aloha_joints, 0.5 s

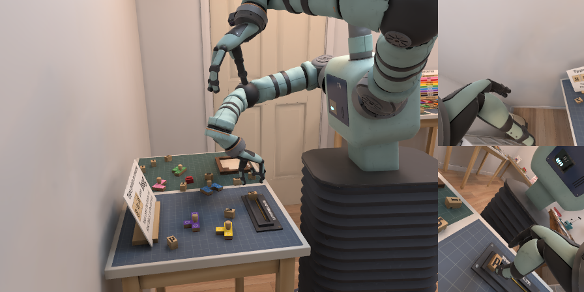R joints 87 12 -79 71 154 -117 -73, 366 59 67, -1 0 -100, -99 -13 1, 26, tips 13 12 105, 13 66 105, 5 37 58. L joints 138 93 -99 116 135 -131 140, 435 353 407, 0 1 -100, -64 -77 -1, 81, tips 13 10 103, 18 -89 104, 3 -90 105. Torso joints 231. Base. Camera 446 1021 497, 2 -95 -31, -100 -1 -4
[2.416, 1.621, -1.726, 2.025, 2.351, -2.292, 2.438, 1.00, 0.013, 0.010, 0.103, 0.018, -0.089, 0.104, 0.003, -0.090, 0.105, 1.523, 0.209, -1.381, 1.233, 2.692, -2.042, -1.282, 0.33, 0.013, 0.012, 0.105, 0.013, 0.066, 0.105, 0.005, 0.037, 0.058, 0.231, 0.000, 0.000, 0.000]

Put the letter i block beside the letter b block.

[2.416, 1.623, -1.726, 2.026, 2.351, -2.292, 2.437, 1.00, 0.013, 0.010, 0.103, 0.018, -0.089, 0.104, 0.003, -0.090, 0.105, 1.436, 0.572, -1.343, 1.633, 2.639, -1.923, -1.180, 0.32, 0.013, 0.013, 0.105, 0.013, 0.066, 0.105, 0.005, 0.037, 0.062, 0.231, 0.000, 0.000, 0.000]
